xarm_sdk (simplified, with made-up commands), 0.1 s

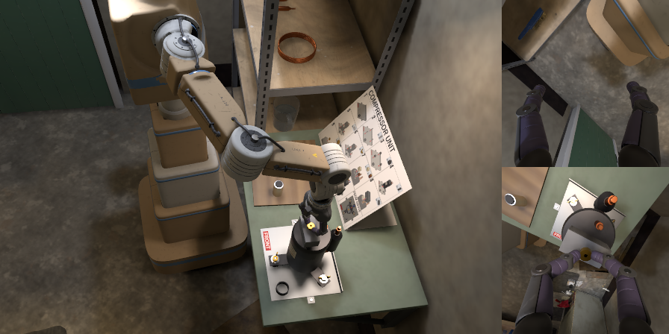R 297 -592 1068, 0 0 -100, 33 -94 0, 14, tips 0 -15 145, 0 16 146. L 40 355 727, 7 6 -100, -69 -72 -9, 126, tips 0 74 146, 0 -73 147. Base. Camera -41 -1059 2181, 17 52 -84, 97 -25 4
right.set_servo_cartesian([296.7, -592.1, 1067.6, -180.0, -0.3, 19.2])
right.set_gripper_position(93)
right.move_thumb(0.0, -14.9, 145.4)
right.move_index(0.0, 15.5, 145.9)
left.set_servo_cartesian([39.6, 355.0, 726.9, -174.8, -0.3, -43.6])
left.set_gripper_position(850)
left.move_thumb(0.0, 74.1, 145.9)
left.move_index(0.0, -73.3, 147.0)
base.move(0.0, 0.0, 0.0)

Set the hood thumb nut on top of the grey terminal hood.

right.set_servo_cartesian([296.9, -592.3, 1067.9, -179.9, -0.3, 20.1])
right.set_gripper_position(4)
right.move_thumb(0.0, -2.0, 139.6)
right.move_index(0.0, -2.1, 138.4)
left.set_servo_cartesian([39.9, 355.0, 726.9, -174.8, -0.4, -43.5])
left.move_thumb(0.0, 75.0, 145.6)
left.move_index(0.0, -73.5, 147.1)
